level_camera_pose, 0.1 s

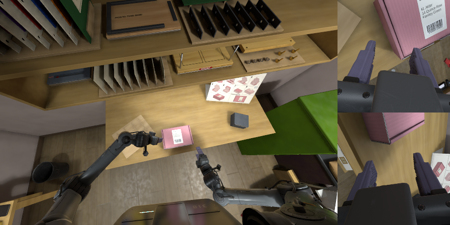R 214 863 28, -12 67 73, -11 -74 66, 61. L -83 826 121, 36 92 17, 89 -27 -37, 56. Base. Head -5 69. Camera 1007, 0 93 36, 100 0 0
R553716257488567573489426566061 L479707280536592517589473463056 B500500500 E500500

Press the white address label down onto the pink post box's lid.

R557714258488567573489426566061 L475706278535592519589473464062
